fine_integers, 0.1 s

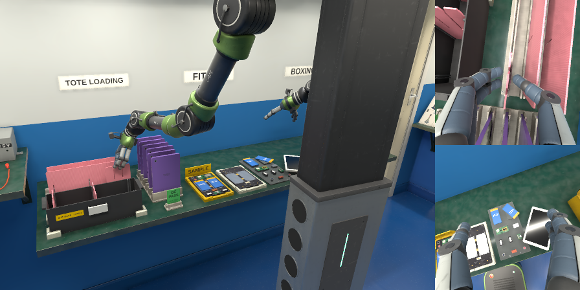R 556 -242 1118, 65 -4 -76, -13 -99 -5, 126, tips 0 -75 146, 12 74 147, -12 74 147. L 600 532 956, -14 44 -89, 99 15 -8, 17, tips 0 17 146, 12 -16 146, -12 -16 147. Base. Camera -674 594 1542, 86 -35 -37, -37 -93 3
55561,-24184,111829,-29318,2158,-10888,12610,0,-7487,14558,1151,7365,14673,-1152,7365,14673,59964,53245,95578,-17873,-20408,-3489,1659,0,1744,14578,1151,-1619,14630,-1152,-1631,14674,0,0,0

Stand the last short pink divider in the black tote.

55583,-24226,111819,-29308,2166,-10869,12610,0,-7483,14560,1152,7360,14675,-1151,7360,14675,60021,53174,94058,-17884,-20416,-3503,1643,0,1737,14582,1152,-1630,14626,-1151,-1682,14669,-7,20,2
